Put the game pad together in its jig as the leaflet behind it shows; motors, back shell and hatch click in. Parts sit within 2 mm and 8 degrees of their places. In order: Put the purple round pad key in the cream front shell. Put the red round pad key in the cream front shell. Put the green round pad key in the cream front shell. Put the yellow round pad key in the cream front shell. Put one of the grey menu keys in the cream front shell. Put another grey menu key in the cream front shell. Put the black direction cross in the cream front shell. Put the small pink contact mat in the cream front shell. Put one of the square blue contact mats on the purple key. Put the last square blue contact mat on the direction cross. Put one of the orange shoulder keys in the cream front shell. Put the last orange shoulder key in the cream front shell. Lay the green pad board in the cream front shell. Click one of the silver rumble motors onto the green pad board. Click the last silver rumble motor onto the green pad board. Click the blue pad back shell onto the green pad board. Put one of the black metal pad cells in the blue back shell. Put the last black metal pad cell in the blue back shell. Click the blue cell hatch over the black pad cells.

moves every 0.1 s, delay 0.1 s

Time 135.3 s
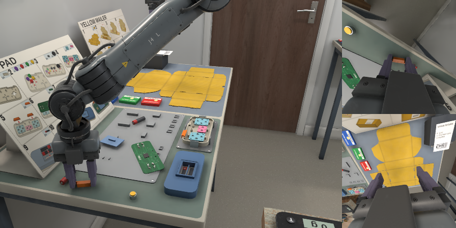C527 R486556570500600500523500597094e567511536 L449614387500600500401500487037e520508411

L504484503500502500500
L509484510500508501500
L516486518500514501500e531504504
L525490528500521501500e538503503
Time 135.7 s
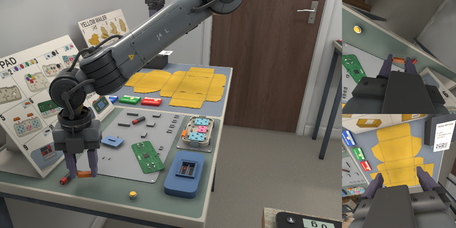C527 R486556570500600500523500597094e567511536 L452607390499600500400499496037e530510414

L532495535500526501500e542500502
L535499540501529501500
L535500540501530501500
L535500540501530501500
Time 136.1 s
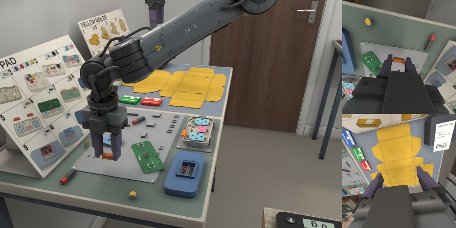C527 R486555570500600500523500597094e567510536 L464605403498600500405498530037e544510414

L536501540501530501500
L536501540502530501500
L535500540502530501500
L535500540502530501500e514490476
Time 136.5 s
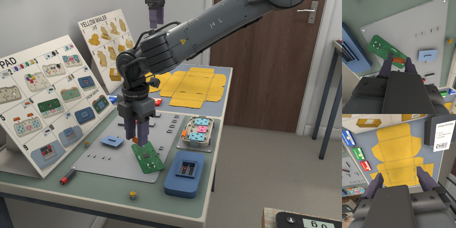C527 R486556570500600500523500597094e567510536 L480605421497600503429496570037e559506409

L536501540502530501500e508490475
L536500539502530501500
L536500541502530500500
L536501540502530500500
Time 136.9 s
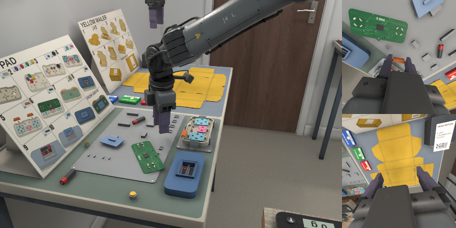C527 R486556570500600500523500597094e567510536 L496605439497600507468493595037e563502398

L534500538502529500500
L531501533501525500500
L525503527501520500500
L515504517501513499500
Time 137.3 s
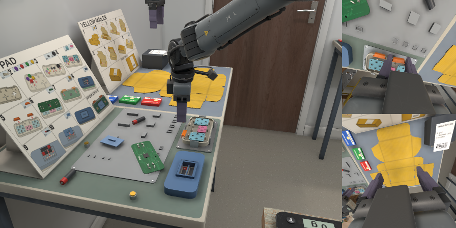C527 R486556570500600500523500597094e568510536 L512606456501600509511491599037e559501393

L507505507500506499500
L502505503500502500500
L501505501
L500503500
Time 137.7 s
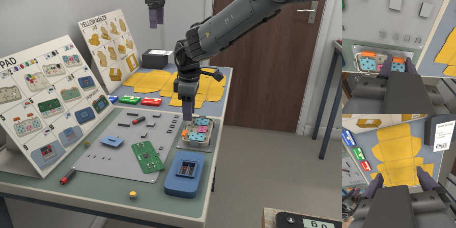C527 R486556570500600500523500597094e568510536 L516608461503600509524490597037e557502394

L499502500
hold
hold
hold
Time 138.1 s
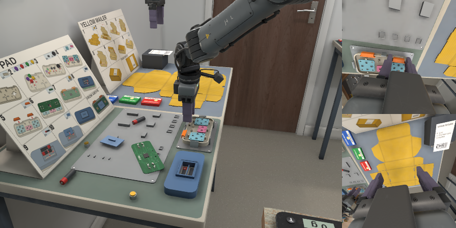C527 R486556570500600500523500597094e568510536 L516609461502600510524490597037e557502395

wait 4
L500501500
L500502500
L500503500501501500500
L500503500
L499502499
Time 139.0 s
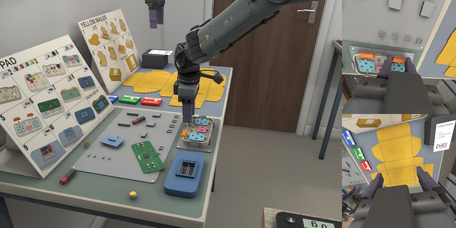C527 R486556570500600500523500597094e568510536 L516610461503599510525489596037e556503395

hold
L500501499497500500500
L500502500495500501500
L500503500494499501500
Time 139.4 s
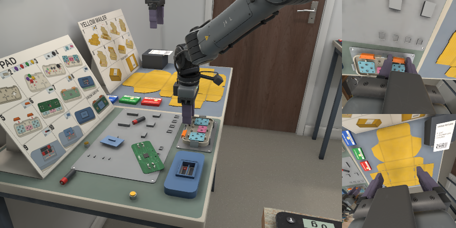C527 R486556570500600500523500597094e568510536 L516610461503600509525491596037e556503395

L501503500494499501500
L500502500496500501500
L500502500498501501500
hold
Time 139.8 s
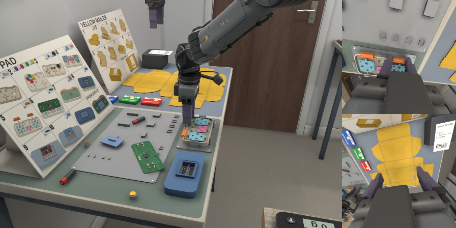C527 R486556570500600500523500597094e568510536 L516612461501600501524499597037e553504397

hold
hold
L500500500500500500510
L500500500500500500504
hold
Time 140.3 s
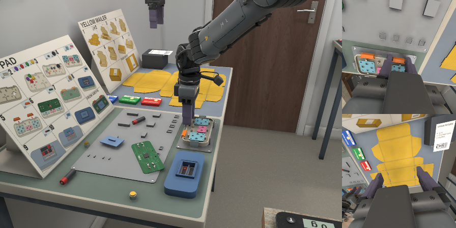C527 R486556570500600500523500597094e568510536 L516612461500600500525500597037e552504397

hold
hold
hold
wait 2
L500497500
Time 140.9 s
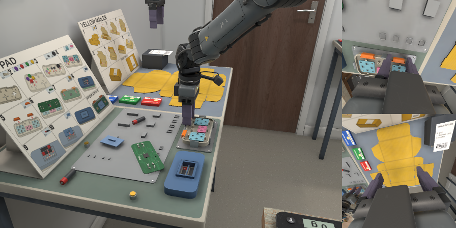C527 R486556570500600500523500597094e568510536 L516612461500600500525500597041e552504397

L500494500
L499491498500501500500
L496490494500503500500
L490494486500508500500
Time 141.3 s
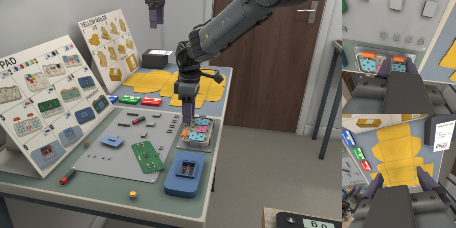C527 R486556570500600500523500597094e568510536 L516609461500600500525500597041e553504395

L484497478501514499524
L478498470502519499500
L475500465502522499500e484493480
L474500462501523499500
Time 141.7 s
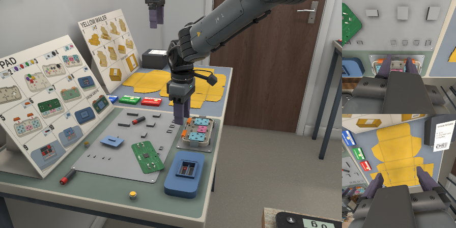C527 R486556570500600500523500597094e568510536 L509607451501600501544498590047e551501390

L473500462501523499500
L473500463502523499500
L473500463501523498500
L474500463501523498500
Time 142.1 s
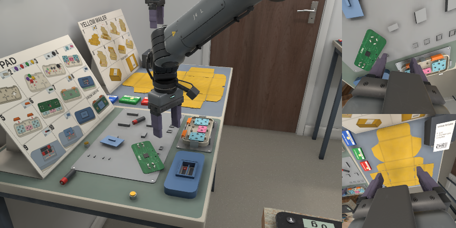C527 R486556570500600500523500597094e568510536 L497607435503600503573496568065e541498381

L476500466501521499500
L481502471501517499500
L486504479500513499500
L491504489500507499500
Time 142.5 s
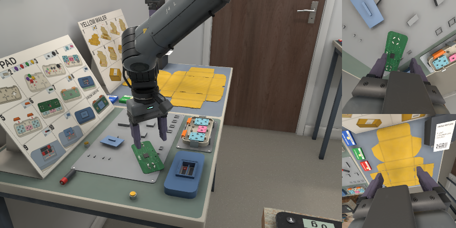C527 R486556570500600500523500597094e568510536 L486608418506600503592493540065e529494375

L497504496500503500500
hold
L501502500
L500501500
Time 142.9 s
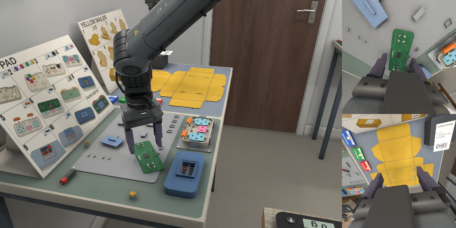C527 R486556570500600500523500597094e568510536 L484609416507600503593493535065e528494375

hold
hold
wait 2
L500504500
L501508501500500501500
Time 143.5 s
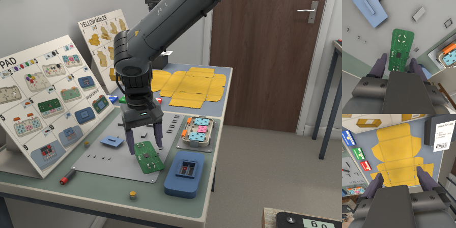C527 R486556570500600500523500597094e568510536 L484610416507600502593493535065e528494376

L501510501
L501511500500500501500
L500509500
L500507501
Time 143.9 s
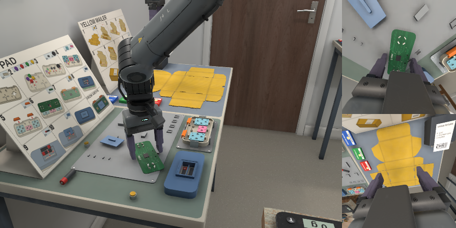C527 R486556570500600500523500597094e568510536 L485614417505600502593494535065e528495377

L500505501
L500503500
hold
L500501500500500500496
hold
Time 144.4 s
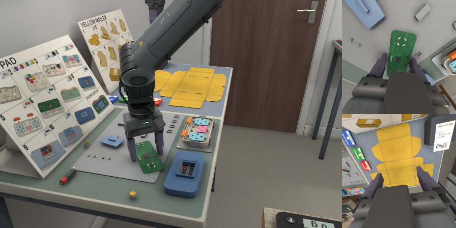C527 R486556570500600500523500597094e568510536 L485616417505600502593494535065e527496379

hold
hold
L500501500500500500496
hold
L500500500500500500496
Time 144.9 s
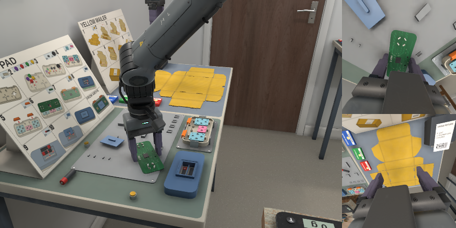C527 R486556570500600500523500597094e568510536 L485616417505600502593495535058e527496379

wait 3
L500497500
L501492500
L503487501500495500500
L506484505500489500500
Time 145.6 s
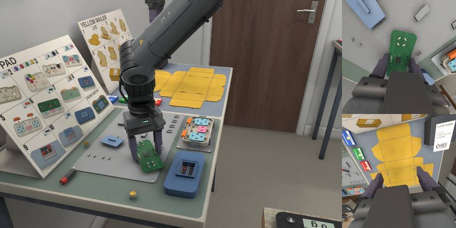C527 R486556570500600500523500597094e568510536 L485614417505600502593495536058e529495377

L512485510500478500500
L517487515499467500500
L523491519499459501500
L524496521499454501500
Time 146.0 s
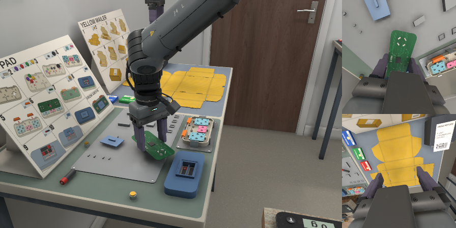C527 R486556570500600500523500597094e567510536 L490608421504600503577495564058e537495377

L525499520499452501500
L525500521499451501500
L526500521498451500500
L526500521498452500500
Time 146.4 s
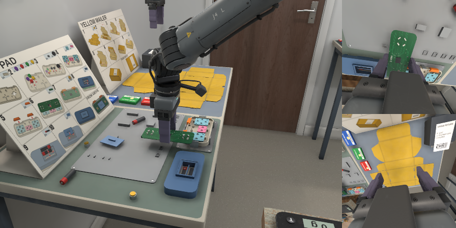C527 R486556570500600500523500597094e567510536 L502607431500600503504497600058e561498388

L525500521499452500500
L526500520499452500500e532498529
L526500520499453499500e528497529
L524500520499454499500
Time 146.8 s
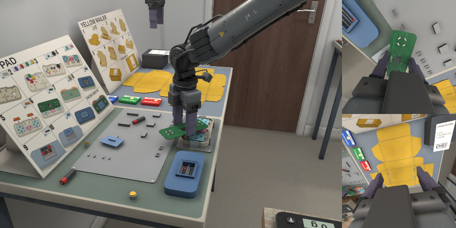C527 R486556570500600500523500597094e567510536 L514607441500600501435500576058e576497402

L521501517499460499500
L518501514499468500500
L511502508499480500500
L505503504500491500500
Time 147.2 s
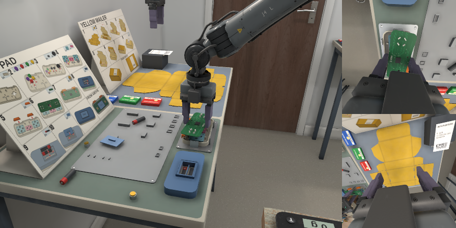C527 R486556570500600500523500597094e568510536 L522607447501600500405501532058e583496412

L500503501500497500500
L500502500
L500502501500500500500
hold
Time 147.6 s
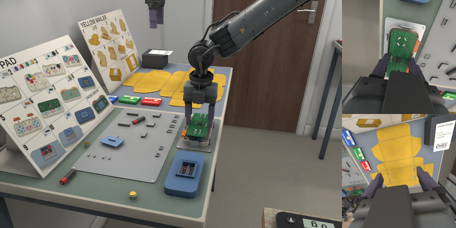C527 R486556570500600500523500597094e568510536 L523608448501600500403501524058e584496415

L500501500
hold
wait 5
L500501500
L500502500
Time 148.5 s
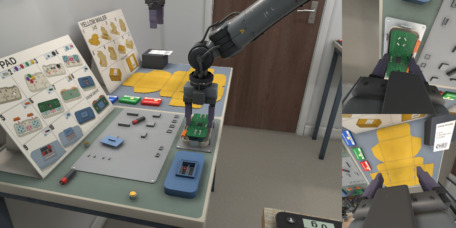C527 R486556570500600500523500597094e568510536 L524609448501600500403501524058e584496416

L500502500
L499503500
L499504500
L500504500
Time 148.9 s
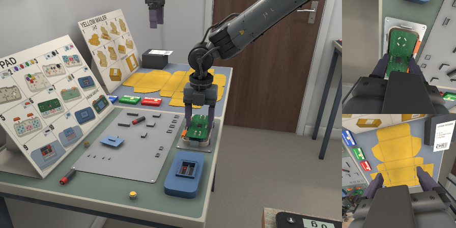C527 R486556570500600500523500597094e568510536 L523610448501600500403501524058e583496416

L501503500
L500502500
hold
hold
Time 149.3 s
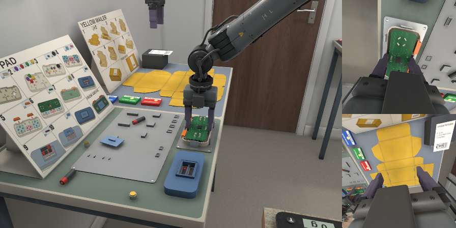C527 R486556570500600500523500597094e568510536 L523611448501600500403501524058e583497416

L501500500
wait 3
L500500500500500500510
L500500500500500500503
hold
hold
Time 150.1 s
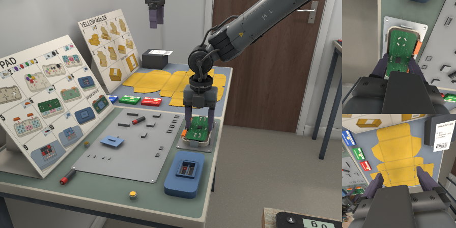C527 R486556570500600500523500597094e567510536 L524611448502600500403502524067e583497416

L497500501500500500496
hold
hold
hold
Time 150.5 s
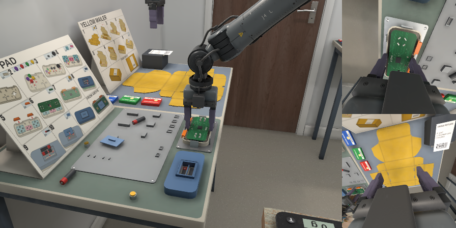C527 R486556570500600500523500597094e568510536 L524611448502600500403502524063e583497417

hold
L499497500
L498494500
L496490500500501501497
L493489498500504500500
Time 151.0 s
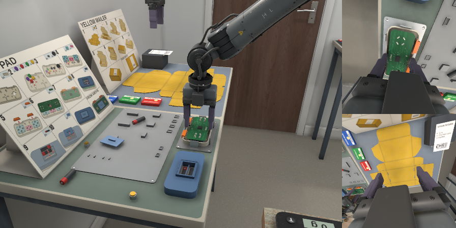C527 R486556570500600500523500597094e567510536 L523609448501600500403501524063e583496416

L482491496501510499500
L468494494502515499496e482510491
L457497492502520499500
L451500490503524499496
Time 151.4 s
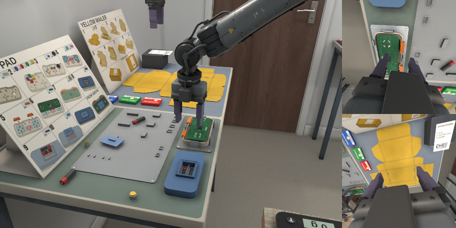C527 R486556570500600500523500597094e568511536 L510606446503600501411502545057e576500412

L448500490503526498500
L448500490502526498496
L448500489502526498500
L449500489502526498496
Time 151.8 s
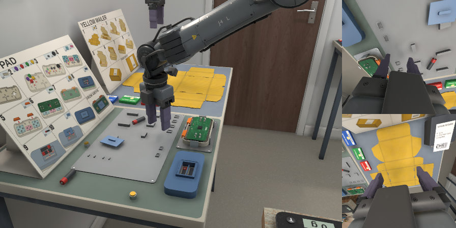C527 R486555570500600500523500597094e568511536 L490606442506600503432502573049e563506414

L448499489502526497500
L448499488501526497496
L448500489501526497500
L449500489501526497496
